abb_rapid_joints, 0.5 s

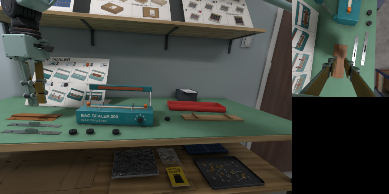R joints 30 57 56 0 68 158, 909 -502 82, -2 1 -100, 13 99 1, 34. Torso joints 25. Base. Camera 540 101 237, -14 -96 -23, -99 13 4
MoveAbsJ [29.6,57.3,56.2,-0.2,67.9,158.0], vmax, fine, tool0;
g_MoveTo 33.7;
Set_torso [25.2];
Set_base [0.0,0.0,0.0];

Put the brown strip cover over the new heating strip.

MoveAbsJ [29.6,59.8,53.8,0.1,66.4,157.5], vmax, fine, tool0;
Set_base [-0.2,0.0,0.0];
